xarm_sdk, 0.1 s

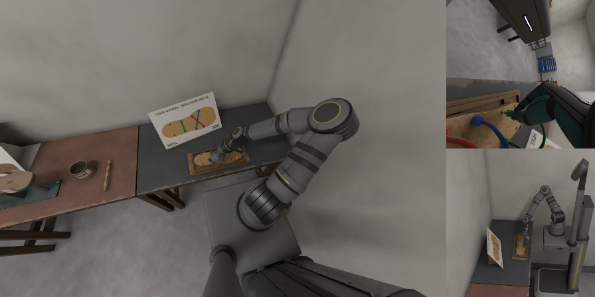R 345 110 69, 40 23 -89, -50 87 0, 0, tips 13 35 105, 14 47 105, 6 37 57. Base. Camera 5 142 740, 49 -12 -86, -24 -97 0
arm.set_servo_cartesian([345.1, 109.7, 68.6, 179.9, 27.3, -150.3])
arm.set_gripper_position(0)
arm.move_thumb(12.8, 35.5, 104.5)
arm.move_index(13.5, 46.8, 105.2)
arm.move_middle(5.6, 36.8, 56.7)
base.move(0.0, 0.0, 0.0)

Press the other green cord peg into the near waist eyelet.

arm.set_servo_cartesian([344.6, 108.9, 64.3, 179.9, 27.4, -150.3])
arm.move_thumb(13.7, 42.6, 102.2)
arm.move_index(14.3, 40.1, 103.6)
arm.move_middle(5.6, 36.8, 56.8)
base.move(0.1, 0.1, 0.0)
